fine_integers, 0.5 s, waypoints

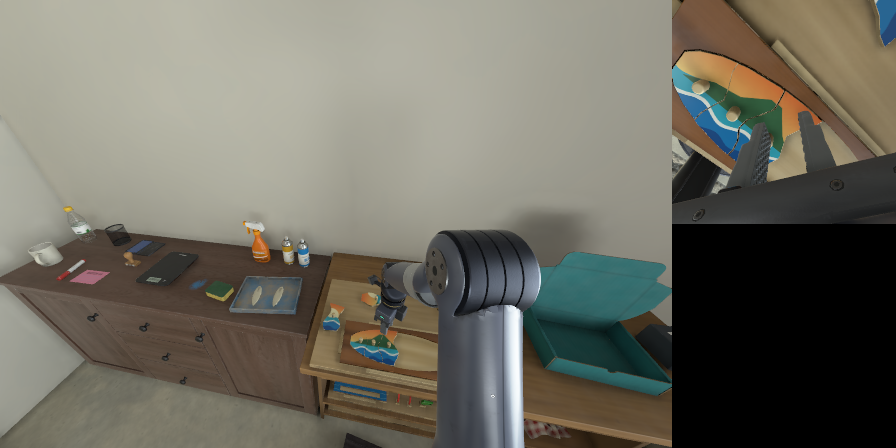R 492 93 78, 1 0 -100, 89 -47 0, 29. Base. Camera 29 171 732, 84 16 -52, 19 -98 0
49218,9272,7812,26874,16238,98,2873,0,0,0

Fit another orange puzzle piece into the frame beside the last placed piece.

63292,12834,7094,27248,15582,53,2873,-7,4,0
